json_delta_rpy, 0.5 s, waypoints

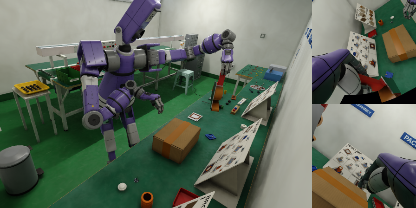R 305 114 1017, 51 28 -81, 70 40 59, 0, tips 12 51 121, 21 45 123, 4 54 126, -13 51 122. L 357 538 1220, 1 16 -99, -70 70 11, 16, tips 15 -26 124, 21 -58 126, 4 -57 125, -12 -48 120. Base. Camera 1012 -433 1522, -72 52 -46, 55 83 8

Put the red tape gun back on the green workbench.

{"right": {"position": {"x": 0.4, "y": -1.1, "z": 0.0}, "rotation": {"roll": 0.1, "pitch": 0.0, "yaw": 0.0}, "thumb": {"thumb_x": 6.0, "thumb_y": 21.2, "thumb_z": -12.0}, "index": {"index_x": -2.0, "index_y": -12.7, "index_z": -6.7}, "middle": {"middle_x": 1.0, "middle_y": -11.5, "middle_z": -6.0}, "ring": {"ring_x": 0.0, "ring_y": 0.1, "ring_z": 0.0}}, "left": {"position": {"x": 0.6, "y": -1.6, "z": 1.4}, "grip": 0.02, "thumb": {"thumb_x": 1.3, "thumb_y": -31.0, "thumb_z": -11.1}, "index": {"index_x": -1.0, "index_y": 19.2, "index_z": -8.2}, "middle": {"middle_x": 1.0, "middle_y": 12.4, "middle_z": -6.0}, "ring": {"ring_x": 0.0, "ring_y": 0.1, "ring_z": -0.1}}, "base": {"forward": -2.5, "left": 7.3, "turn_left": 0.0}}
